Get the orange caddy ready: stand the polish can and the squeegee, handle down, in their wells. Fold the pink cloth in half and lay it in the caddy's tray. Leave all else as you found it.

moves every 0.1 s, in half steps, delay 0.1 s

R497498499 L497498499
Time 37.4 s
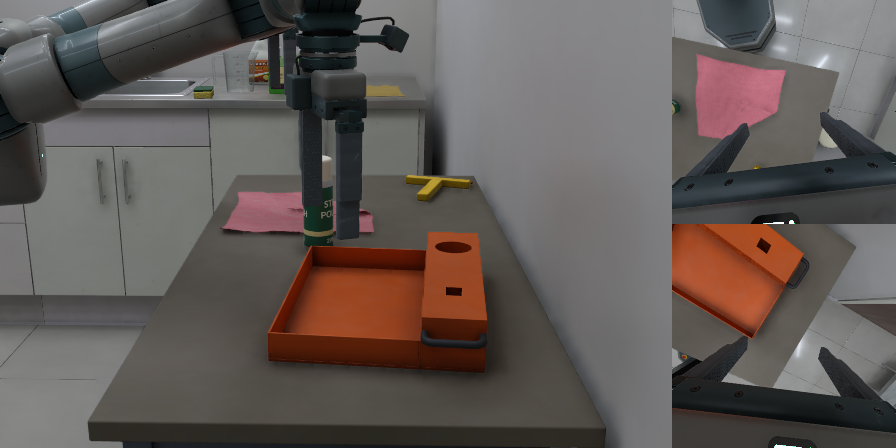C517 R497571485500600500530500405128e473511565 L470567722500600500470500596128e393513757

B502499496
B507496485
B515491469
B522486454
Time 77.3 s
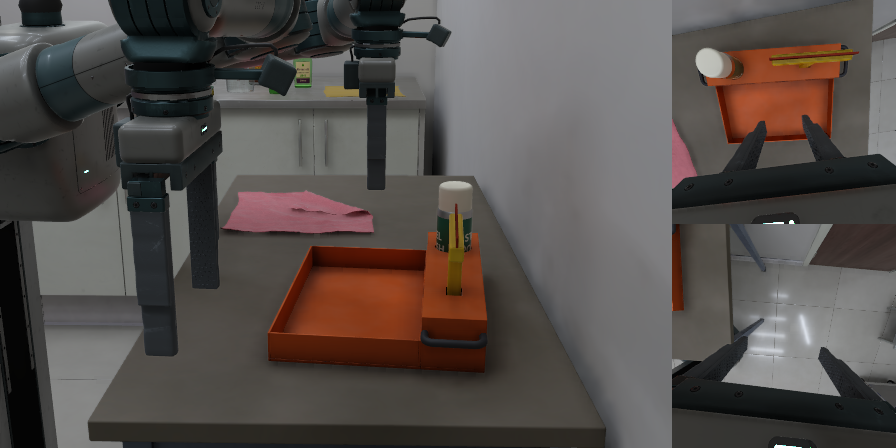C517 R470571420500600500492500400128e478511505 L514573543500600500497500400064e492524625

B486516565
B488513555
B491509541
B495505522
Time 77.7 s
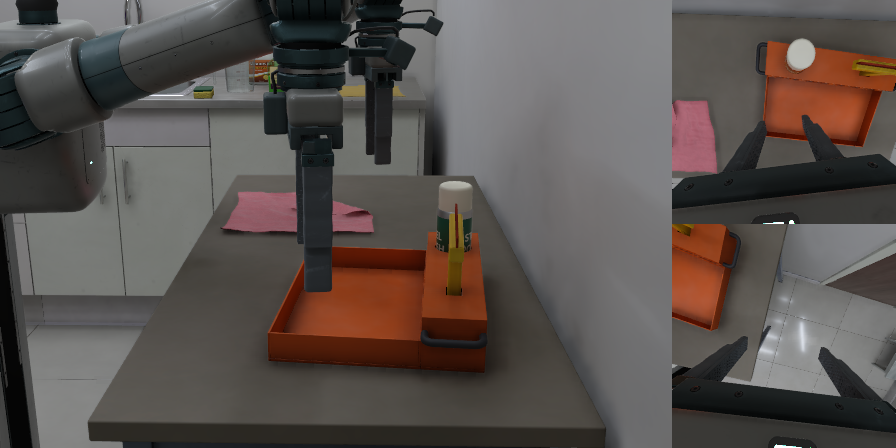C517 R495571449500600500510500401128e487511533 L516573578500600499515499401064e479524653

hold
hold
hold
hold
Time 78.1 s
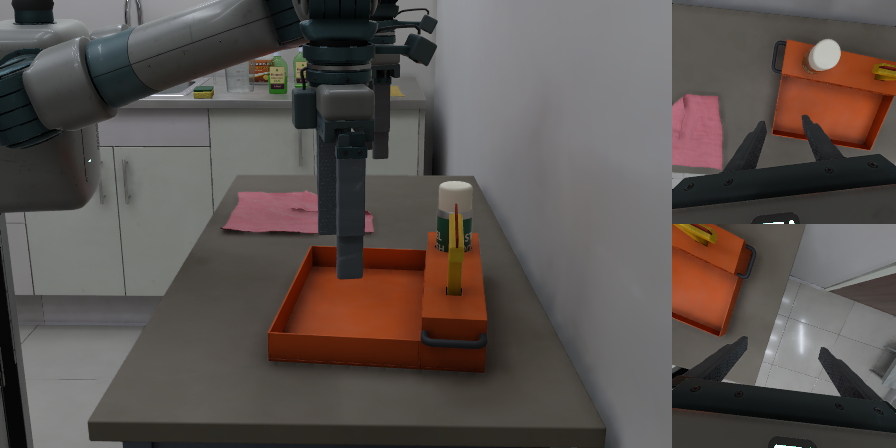C517 R500571455500600500514500401128e489511539 L516573585500600499519499402064e476524658

hold
R496496505 L485506524500498500460
L476516543500494500460
R497500499 L461530572500490500460
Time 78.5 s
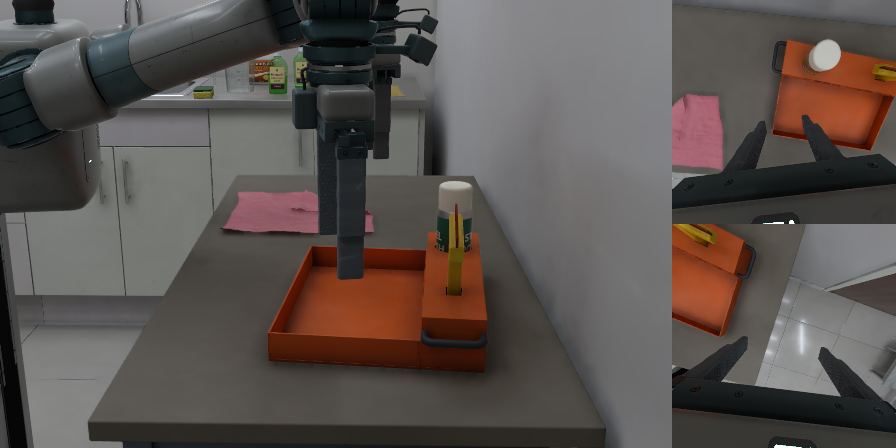C517 R500571455500600500514500401128e489511539 L515573585500600500519499402063e476524659

L451538595500488500475
L441542614500486500500e497534632
L435546623500484500500e490536636
L433548624499482503500e483536636
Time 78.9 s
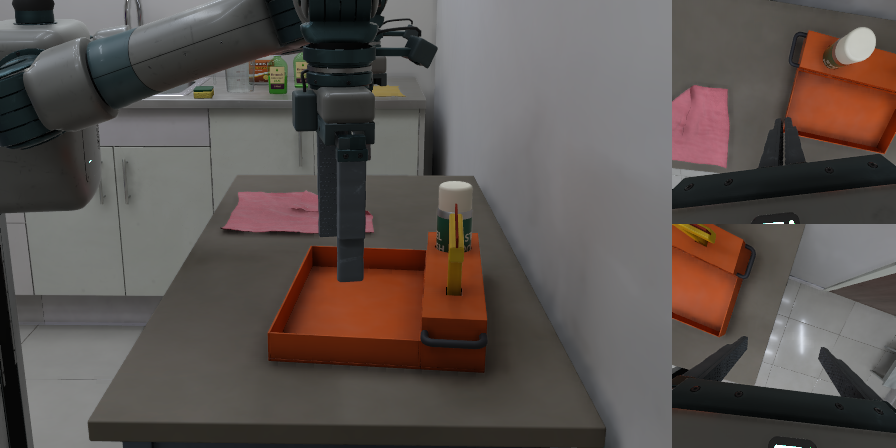C517 R500572455500600500514500401128e489511539 L510579597501600500525499403005e476528675

L432550625499482503500
L433550626499482503500
L433550626501484502500
L433550626501484502500
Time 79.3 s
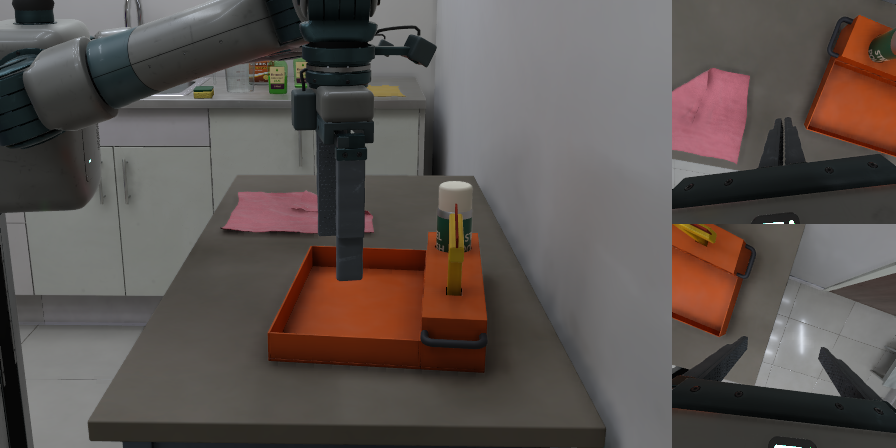C517 R500571455500600500514500401128e489511539 L500586616501600499533499406005e473534696

L433550626501484502500
L433550626501482502500e441534621
L435550625501482502500e432534625
L435548625501482502500e426530619
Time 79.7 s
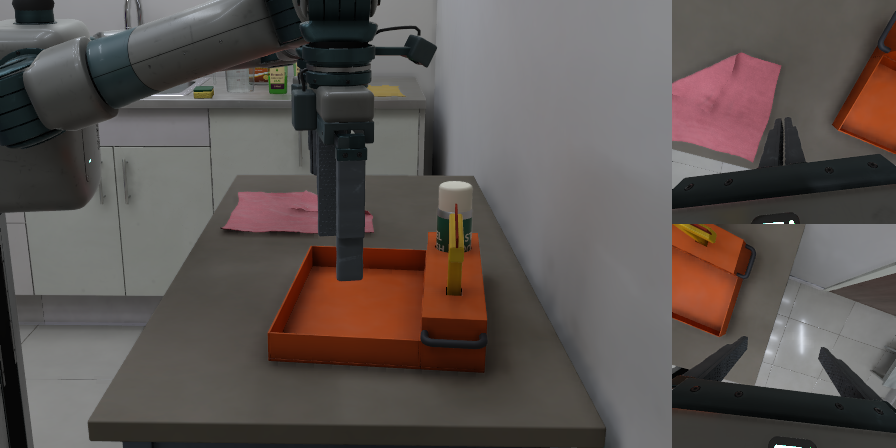C517 R500571455500600500514500401128e489511539 L490594635501600499541499409005e466540716

L435550625501484502500
L435550625501484502500
L435550625501484502500
L432550625499484503500
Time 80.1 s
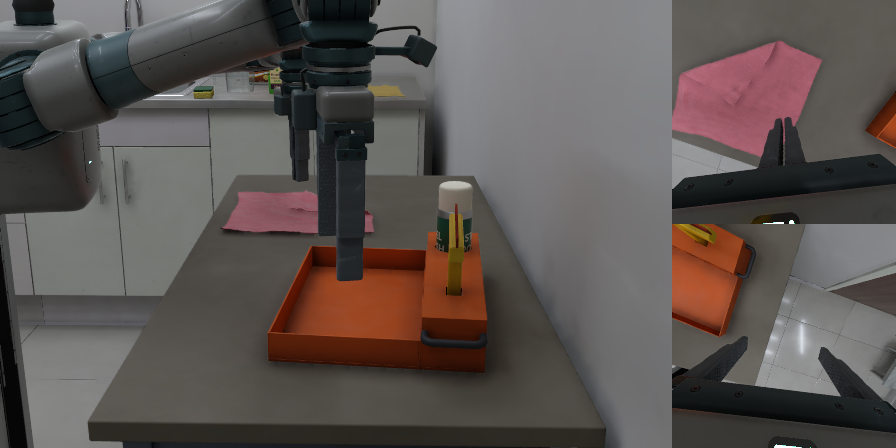C517 R500571455500600500514500401128e489511539 L481602654501600500550499413005e454544734

L434552621500484500500
L443568605500486500500
L455582583500488500500
L471584553501492502500
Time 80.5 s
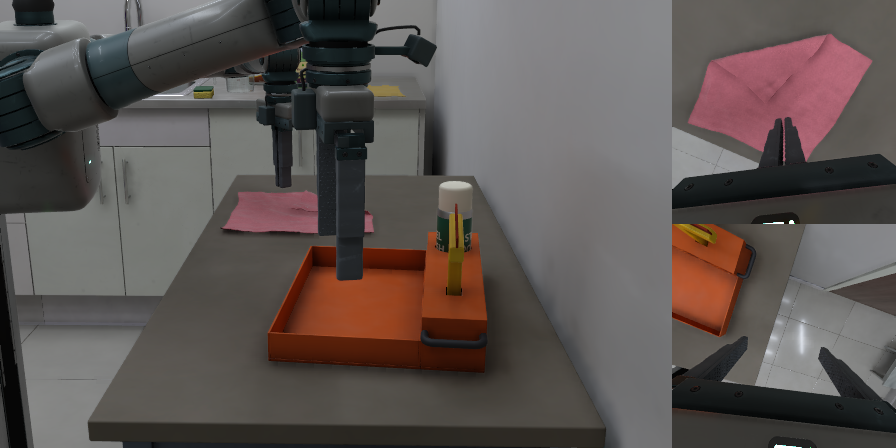C517 R499571455500600500514500401128e489511539 L472610673501600499557499418005e437550751

L484574527
L493548512
hold
hold
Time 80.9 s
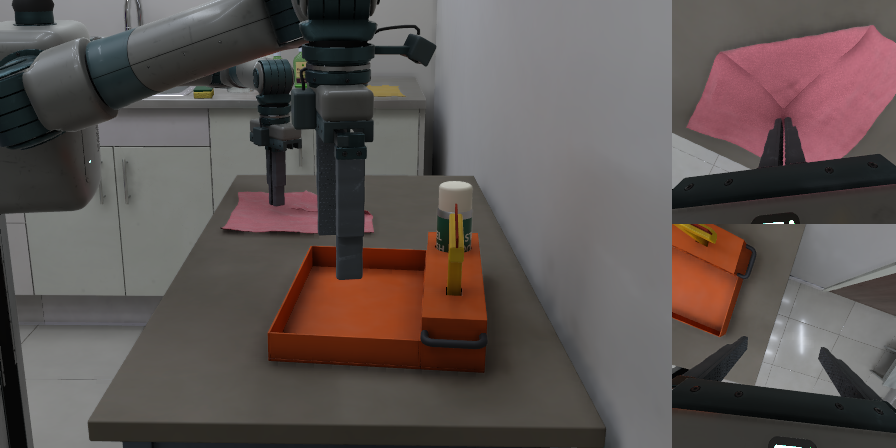C517 R500571455500600500514500401128e489512539 L468622680500600500560500420005e430556755

L497502499
hold
hold
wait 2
L499498498
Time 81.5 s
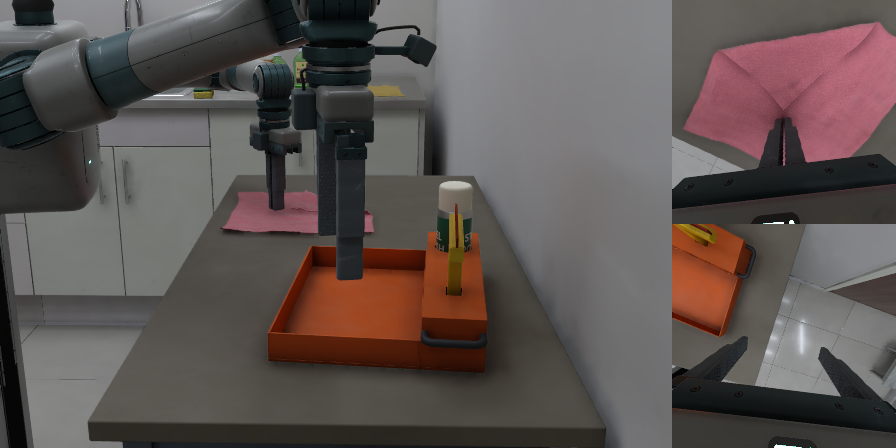C517 R500571455500600500514500401128e489512539 L468624680500600500560500420005e430557755

L499498496
hold
L499498498
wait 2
L498500501
L497506499
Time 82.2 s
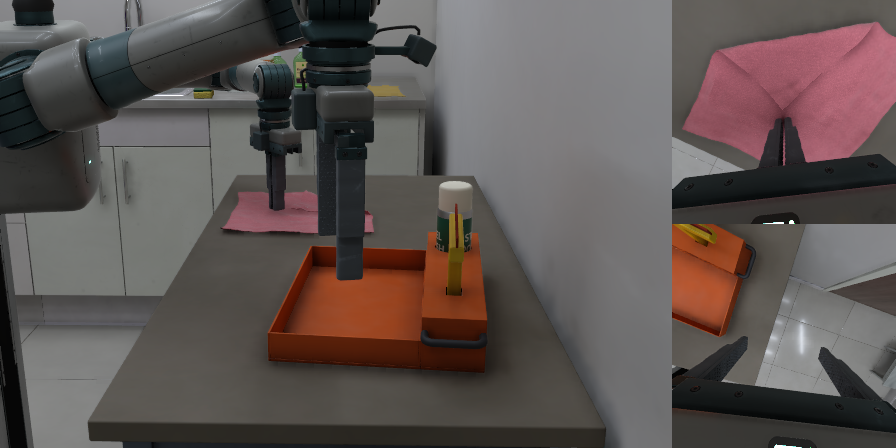C517 R500571455500600500514500401128e489511539 L468624679500600500560500420005e430557755

L497510499
L497512499e500504500
L497512499e502498499
L498512501e500500500
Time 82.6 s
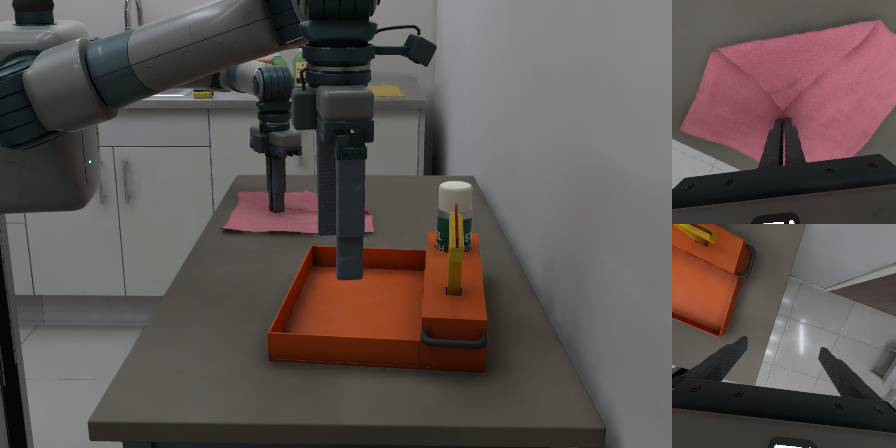C517 R500571455500600500514500401128e489511539 L468625679500600500560500420005e430558755

L498512501
L497498499500500500497
hold
L500498500500500500507
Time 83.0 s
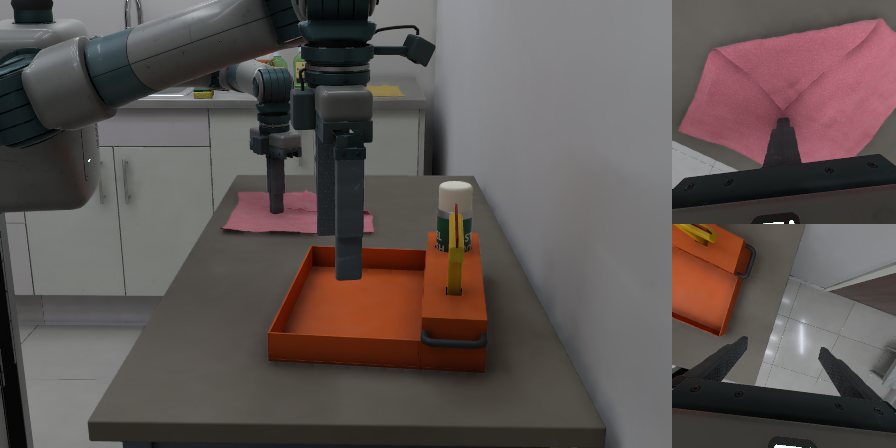C517 R499571455500600500514500401128e489511539 L468626679500600500560500420000e430557755

hold
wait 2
L497496499
hold
L497494499
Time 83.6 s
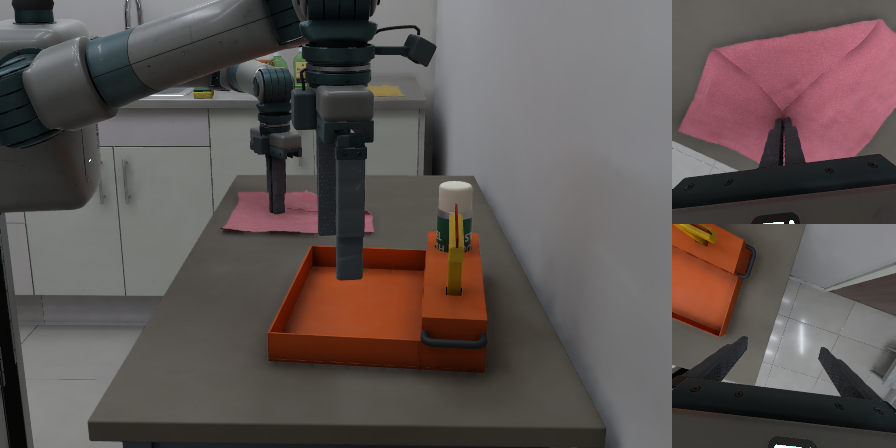C517 R500571455500600500514500401128e489511539 L468626679500600500560500420004e430557755

hold
hold
L498498501
hold
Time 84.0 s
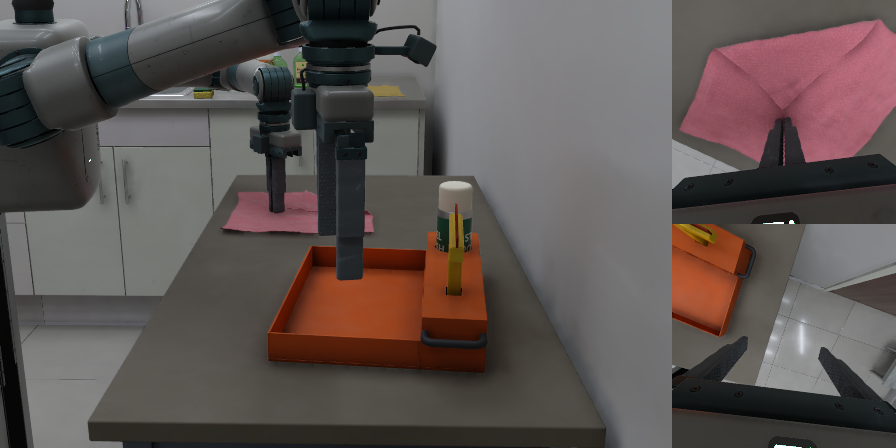C517 R500571455500600500514500401128e489511539 L468625679500600500560500420004e430557755

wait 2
L515498512
L530498523
L546498537
L553498544
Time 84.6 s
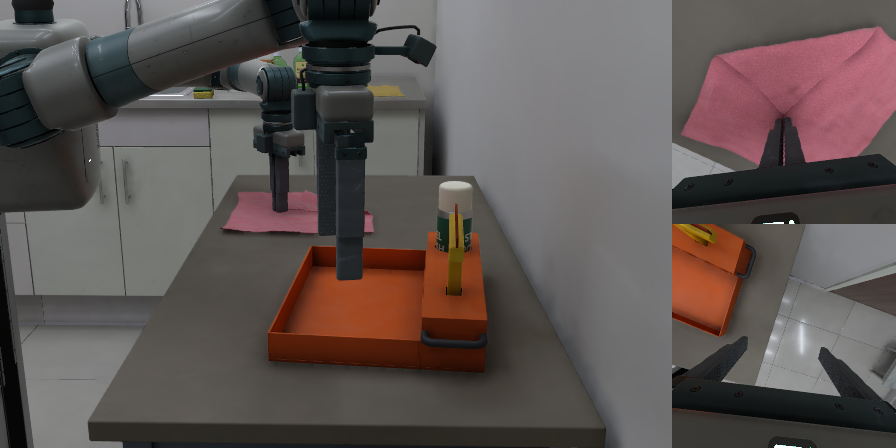C517 R500571455500600500514500401128e489511539 L471625681500600500560500420004e430557755

L562498550
L570498554
L576496560
L580496562
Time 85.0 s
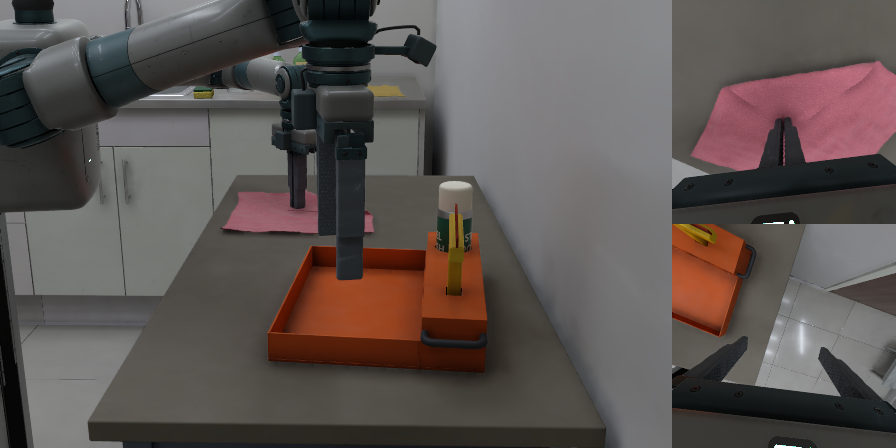C517 R500571455500600500514500401128e489511539 L481625688499600500560500420004e429556756

L582496565
L584498564
L584498564
L584498564
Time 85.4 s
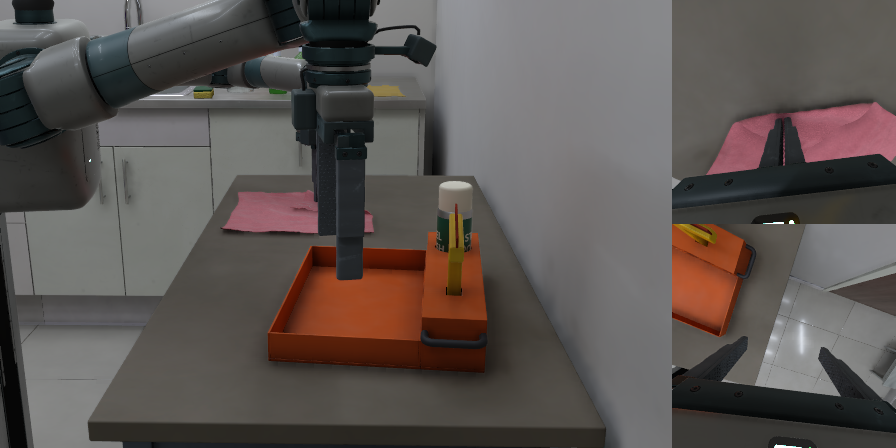C517 R500571455500600500514500401128e489511539 L494625698499600499560500420004e430556755

L582498565
L582498565e532492479
L582498565
L584498564
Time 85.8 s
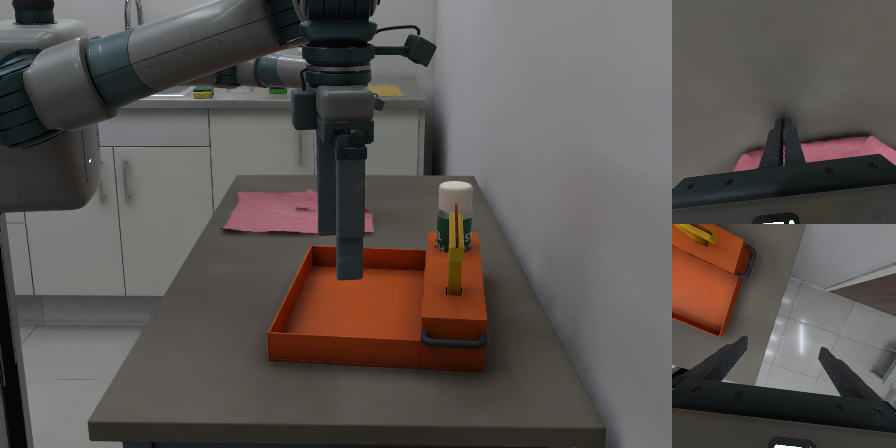C517 R500571455500600500514500401128e489511539 L507625708499600499560500420004e434556753

L582496565
L581492564
L568468555
L556442544
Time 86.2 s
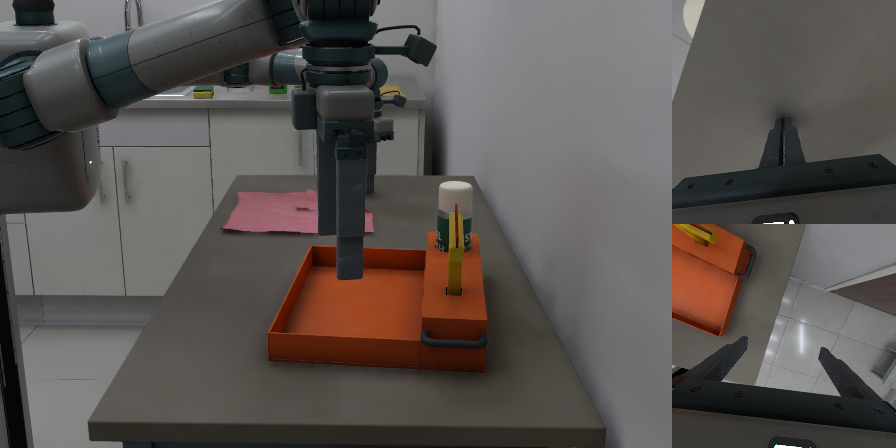C517 R500571455500600500514500401128e489512539 L519625718499600499560500420004e439555749

L537426530
L525428519
L511450509
L505470504
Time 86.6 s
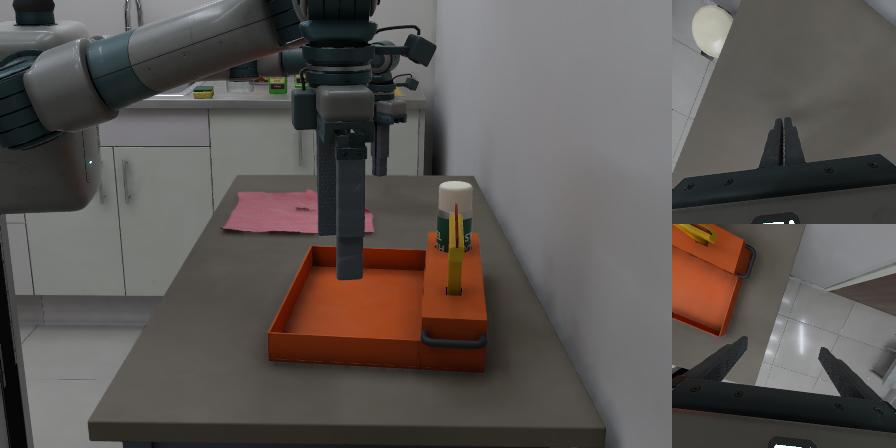C517 R500571455500600500514500401128e489511539 L526615723500600500560500420004e443551746

hold
hold
hold
hold
L480498484
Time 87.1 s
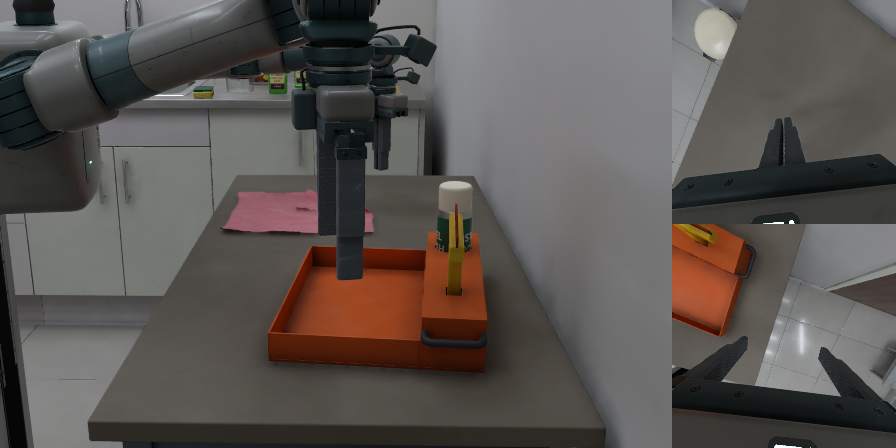C517 R500571455500600500514500401128e488511539 L526613723500600500560500420004e444549745

L457500468e484496516
L427502445
L403502427
L387504414
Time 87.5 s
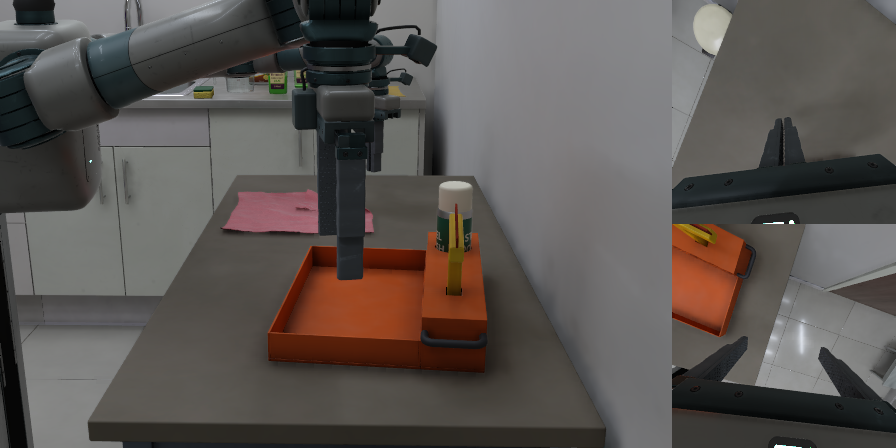C517 R500571455500600500514500401128e489511539 L520613718500600500560500420004e441549748

L380504410
L377506406
L376504405
L375504406e478504514
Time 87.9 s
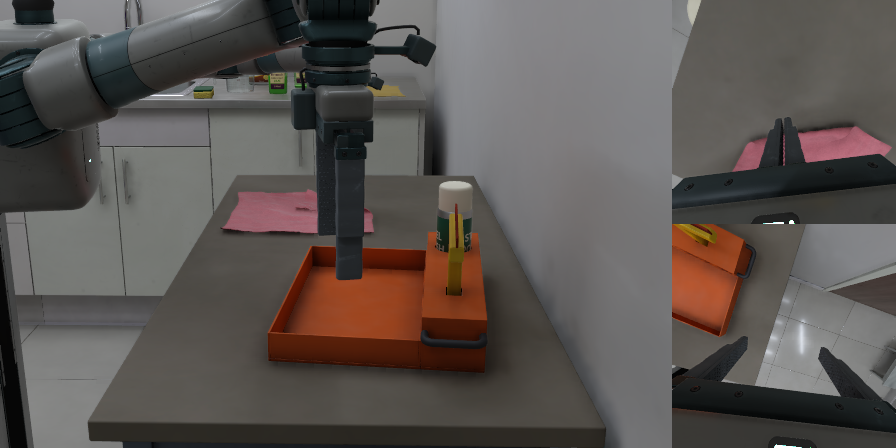C517 R499571455500600500514500401128e489511539 L503614704501600500560500420004e434550753

L375504406
L375506406
L378508408
L392522418
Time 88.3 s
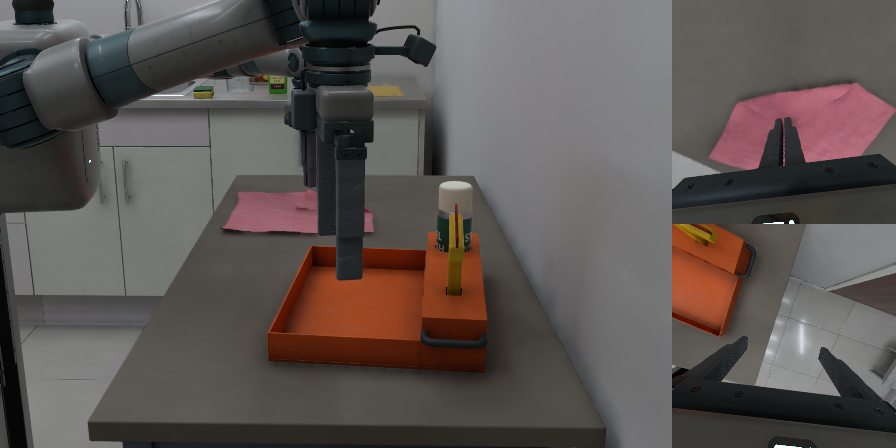C517 R499571455500600500514500401128e489511539 L484615690501600500560500420004e430551756

L411536432
L436550451
L458552470
L477540484
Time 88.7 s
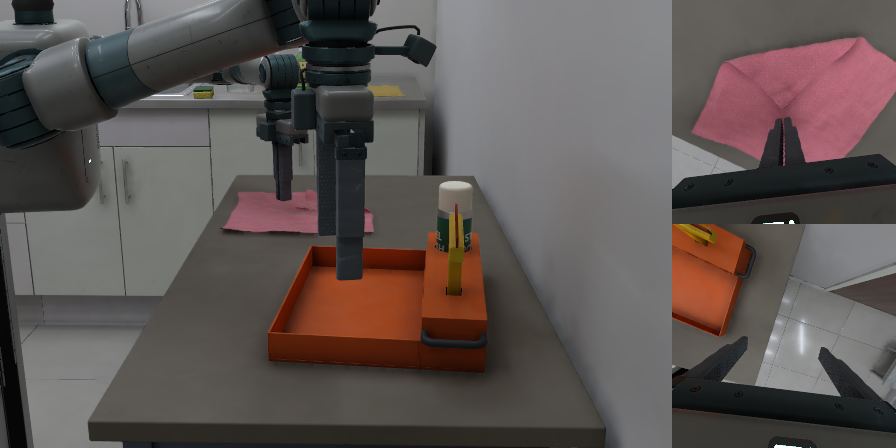C517 R500571455500600500514500401128e489511539 L471620680501600500560500420004e431554755

hold
hold
hold
L497500499
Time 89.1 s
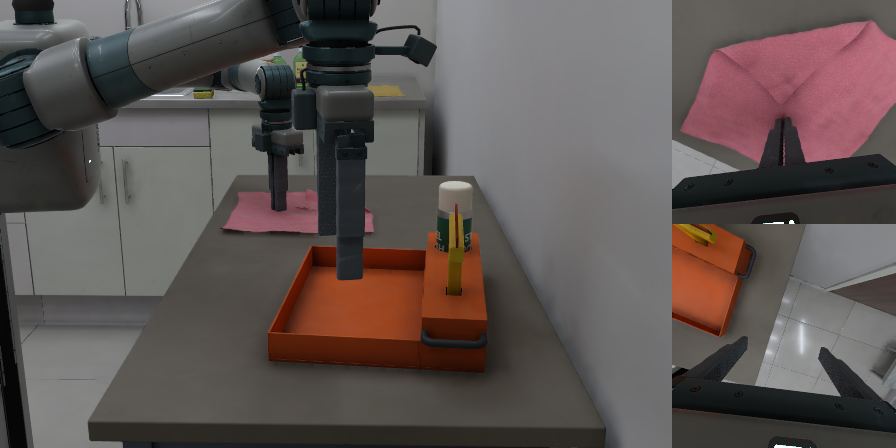C517 R500571455500600500514500401128e489511539 L469624679500600500560500420004e431557755

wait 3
L500498500
L504500499
L508502497
L511504498
L509504496
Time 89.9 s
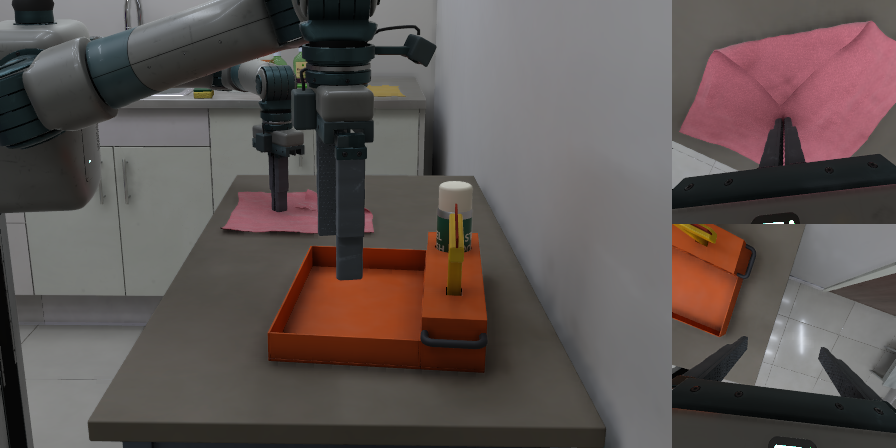C517 R500571455500600500514500401128e489511539 L470624679500600500560500420004e431557754

hold
L502502499
hold
L498502501
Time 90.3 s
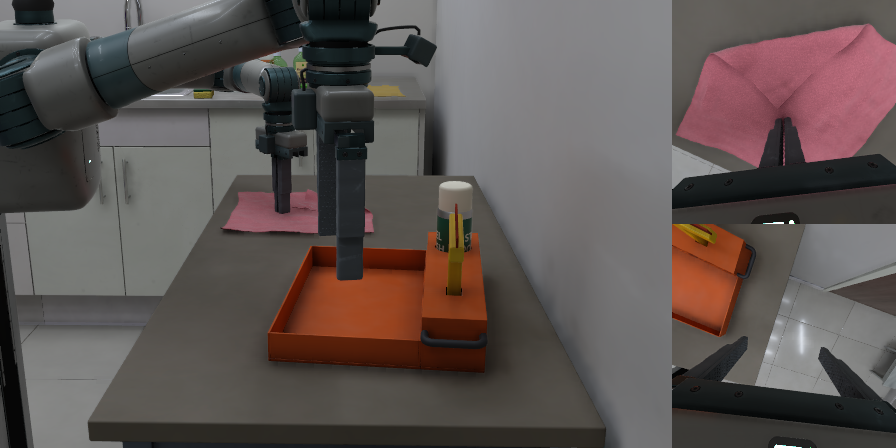C517 R500571455500600500514500401128e489511539 L471625678500600500560500420004e432558754

hold
L497502499
hold
L497502499
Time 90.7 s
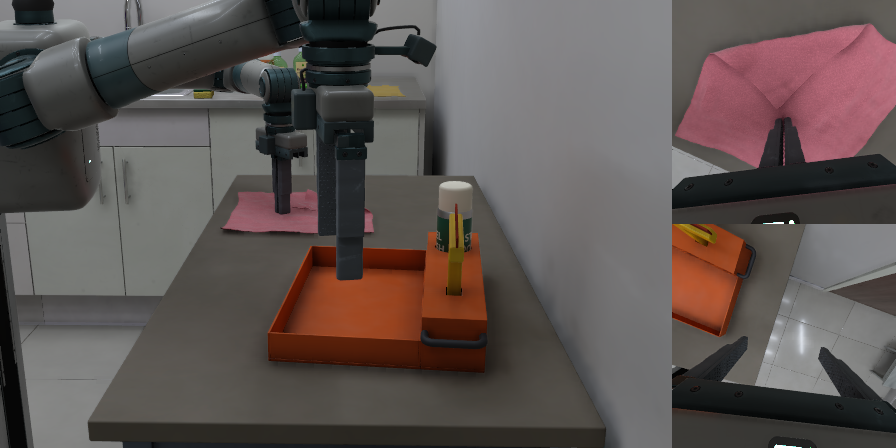C517 R500571455500600500514500401128e489511539 L471626678500600500560500420004e432558754

hold
L497504499
L497498499
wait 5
L500498500
L504498502
L515496512
L528496524
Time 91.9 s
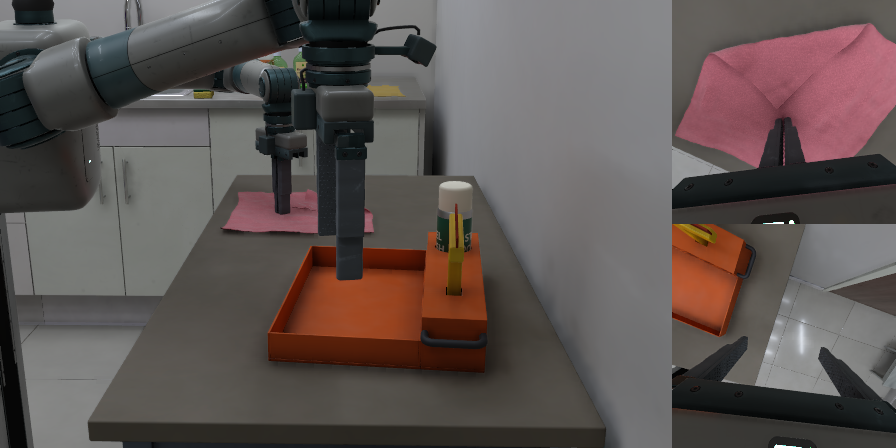C517 R500571455500600500514500401128e489511539 L471626678500600500560500420004e432558754

L539498534
L544498538
L544498538
L542498534
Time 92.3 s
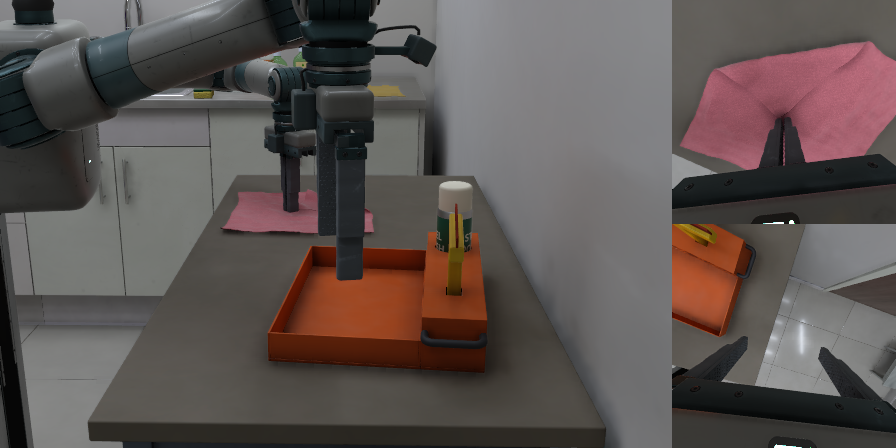C517 R500571455500600500514500401128e489511539 L477625682500600500560500420004e432558754

L528498524
L516498513
hold
hold
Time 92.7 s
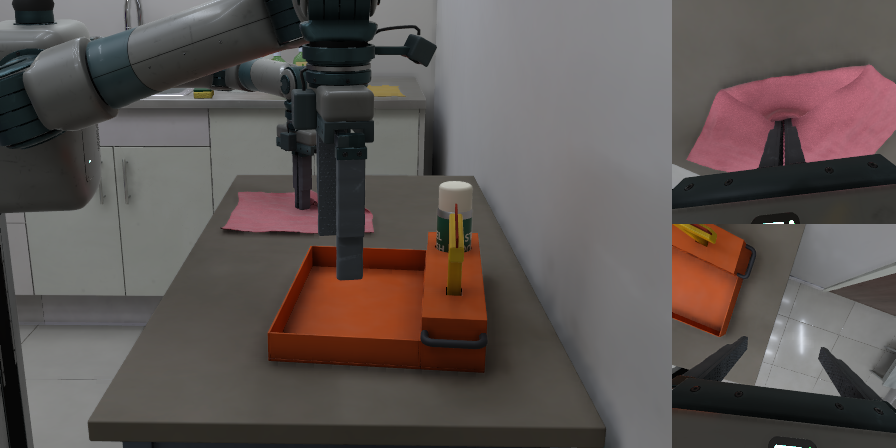C517 R500571455500600500514500401128e489511539 L482625687500600500560500420004e431557755

hold
L516498516
L534498530
L554498548
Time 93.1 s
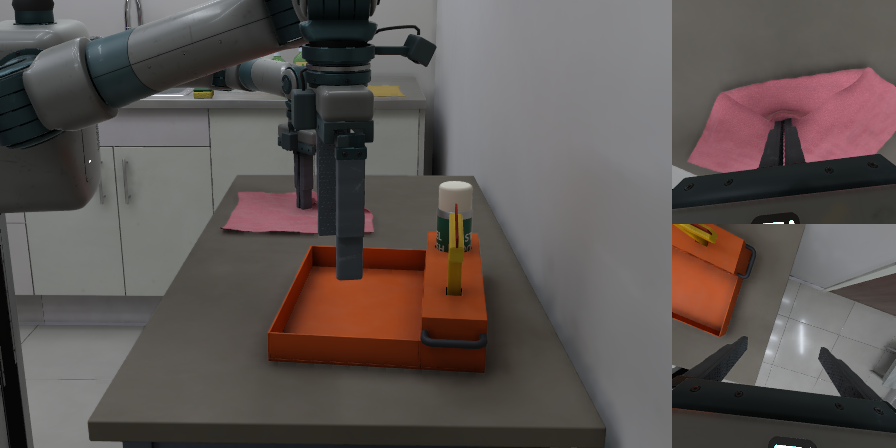C517 R499571455500600500514500401128e489511539 L483625688500600500559500420004e431557755

L565498555
L569498560
L572498560
L573498562
